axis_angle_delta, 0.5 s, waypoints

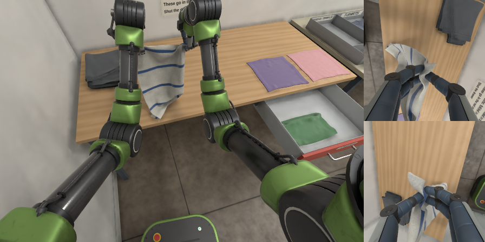R 767 -149 1134, 34 0 -94, -90 -30 -33, 0, tips 0 -9 143, 12 8 144, -12 8 144. L 767 49 1136, 34 0 -94, 93 15 34, 0, tips 0 7 145, 12 -8 146, -12 -9 146. Base. Head -10 55. Camera 107 -13 1543, 56 -10 -82, -17 -99 0

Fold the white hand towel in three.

right position: 0.0 0.0 5.3; rotation: 0.21 -0.97 -0.09 0.1; thumb: 0.0 1.7 -0.9; index: 0.0 -1.2 -0.5; middle: 0.0 -1.3 -0.6
left position: 0.0 0.0 5.2; rotation: 0.20 -0.96 -0.18 0.1; thumb: 0.0 -2.3 -1.4; index: 0.0 1.9 -0.9; middle: 0.0 1.9 -0.9
base: 0.0 0.0 0.0
head: 0.0 0.1
